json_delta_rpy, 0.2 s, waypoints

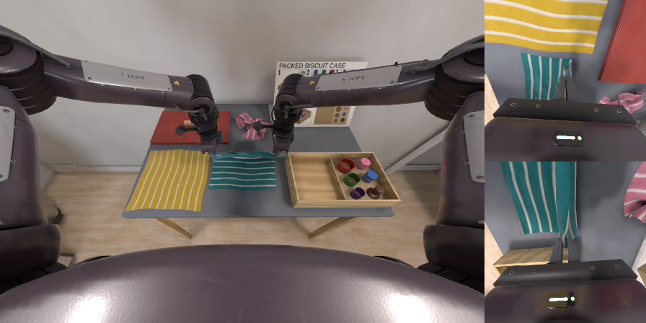R 524 -137 98, 1 1 -100, 100 1 1, 9. L 521 115 108, 9 0 -100, 100 1 9, 2. Base. Head 0 56. Camera 128 0 629, 55 0 -83, 0 -100 0

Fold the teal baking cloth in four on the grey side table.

{"right": {"position": {"x": -14.6, "y": 0.5, "z": -10.6}, "rotation": {"roll": 0.0, "pitch": 0.1, "yaw": 0.0}, "grip": 0.06}, "left": {"position": {"x": -15.0, "y": 0.7, "z": -9.8}, "rotation": {"roll": 0.0, "pitch": -3.0, "yaw": 0.0}, "grip": 0.03}, "base": {"forward": 0.2, "left": 0.0, "turn_left": 0.0}}
